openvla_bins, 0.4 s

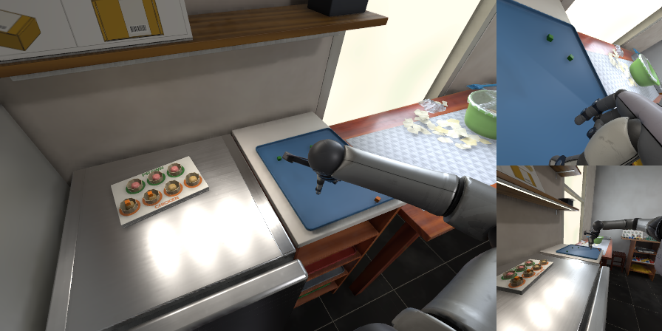R 207 52 641, 0 71 71, 67 -52 53, 29, tips 13 10 105, 12 68 105, 5 37 62, -8 34 55. Base. Camera 561, 0 -71 -71

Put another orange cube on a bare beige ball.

204 130 130 128 160 159 92 128 128 128 128 128 128 128 128 128 128 128 128 128 128 128
